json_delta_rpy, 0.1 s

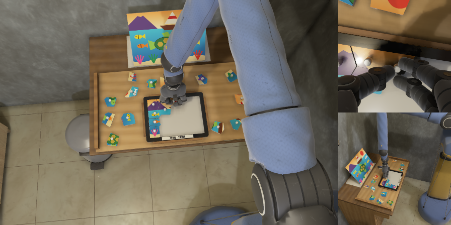R 231 -745 45, 0 0 -100, -100 -5 0, 0, tips 0 -11 177, 15 15 179, -15 8 177. Base. Camera 322 -210 1348, -5 -35 -94, -99 14 0

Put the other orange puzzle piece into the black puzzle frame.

{"arm": {"position": {"x": -0.4, "y": 0.2, "z": 0.0}, "rotation": {"roll": 0.1, "pitch": 0.1, "yaw": 0.5}, "thumb": {"thumb_x": 0.0, "thumb_y": -1.4, "thumb_z": 1.3}, "index": {"index_x": 0.0, "index_y": 3.5, "index_z": 1.1}}}
